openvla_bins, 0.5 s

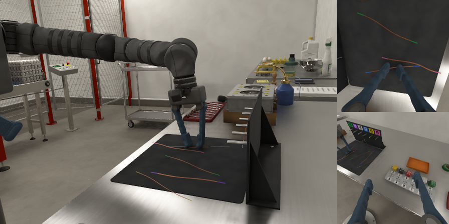R -239 33 355, 80 58 17, 16 7 -99, 124. L 76 89 777, 16 97 18, -86 5 51, 20. Camera 299, -5 -97 -25

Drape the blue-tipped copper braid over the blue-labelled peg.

128 128 128 128 128 128 255 129 131 129 134 125 138 15
